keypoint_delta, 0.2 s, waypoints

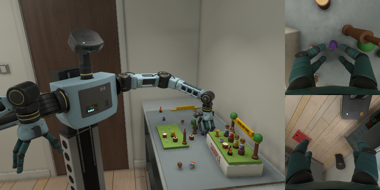R -366 382 565, 0 100 0, 65 0 76, 112, tips 19 -66 131, 19 66 131, -19 66 131, -19 -66 131. L 373 609 1117, -1 100 0, -30 0 95, 34, tips 18 25 131, 19 -25 131, -19 -25 131, -19 25 131. Base. Camera 652, -1 30 95, 100 5 0

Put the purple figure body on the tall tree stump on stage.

R500501499499499500499499500t500500500i500500500m500500500r500500500 L499514500504500496500500504m500500500r500500500 B500500500
